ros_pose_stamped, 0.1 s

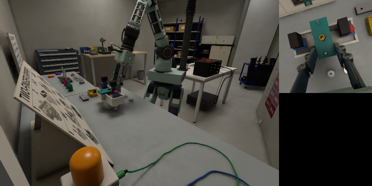R 532 -97 119, 35 -16 -92, -42 -91 0, 49. Base. Camera 1062 319 349, -82 -42 -38, -46 89 1
pose: {position: {x: 0.5322, y: -0.0966, z: 0.1191}, orientation: {x: 0.958, y: -0.210, z: 0.190, w: 0.044}}
gripper: {position: 0.0485}
base: {forward: 0.0000, left: 0.0000, turn_left: 0.000}

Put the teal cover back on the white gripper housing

pose: {position: {x: 0.5322, y: -0.0966, z: 0.1181}, orientation: {x: 0.958, y: -0.211, z: 0.189, w: 0.043}}
gripper: {position: 0.0627}
base: {forward: -0.0002, left: -0.0002, turn_left: 0.000}
